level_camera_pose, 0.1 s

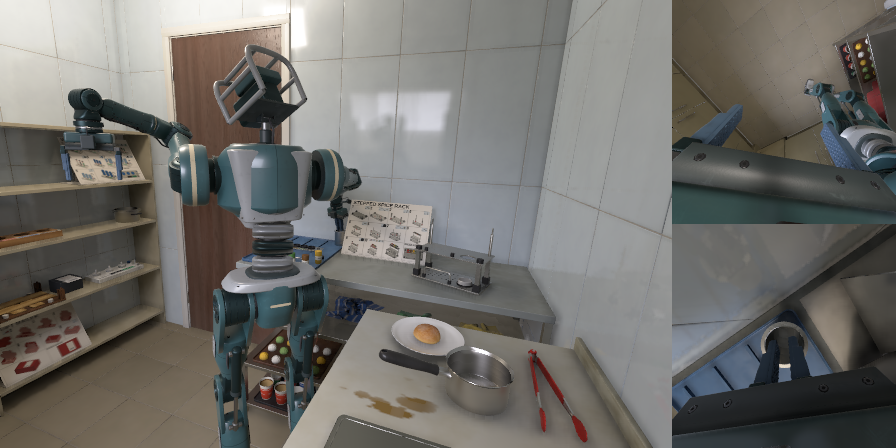R 36 419 1788, 17 97 20, 75 0 -66, 14. L -699 93 970, 0 100 0, 90 0 43, 110. Base. Camera 519, 1 22 98, 100 -3 0
R509605697517597520575500434014 L325523492500600500590500543110 B500500500

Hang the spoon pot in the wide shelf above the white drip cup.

R509608697517597520576500435014
